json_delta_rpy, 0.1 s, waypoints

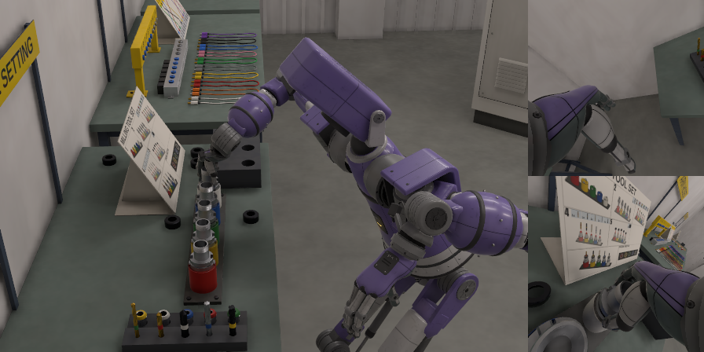R 332 -522 101, 2 -1 -100, 11 -99 1, 54, tips 16 12 124, 24 82 125, 6 82 125, -10 43 56. L 335 428 322, 0 0 -100, -99 -17 0, 96, tips 15 12 123, 21 -106 124, 4 -106 125, -13 -107 122. Base. Camera 923 1281 1217, -34 -79 -50, -91 40 -1

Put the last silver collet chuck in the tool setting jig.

{"right": {"position": {"x": -1.9, "y": 1.0, "z": 3.1}, "rotation": {"roll": -0.1, "pitch": 0.2, "yaw": 0.2}, "grip": 0.41, "thumb": {"thumb_x": 3.5, "thumb_y": 45.5, "thumb_z": -15.0}, "index": {"index_x": -2.5, "index_y": -24.4, "index_z": -4.9}, "middle": {"middle_x": -0.5, "middle_y": -24.4, "middle_z": -7.2}, "ring": {"ring_x": 0.1, "ring_y": -1.4, "ring_z": 0.7}}, "left": {"position": {"x": -1.0, "y": 0.5, "z": 0.3}}, "base": {"forward": -0.8, "left": -0.3, "turn_left": 0.0}}
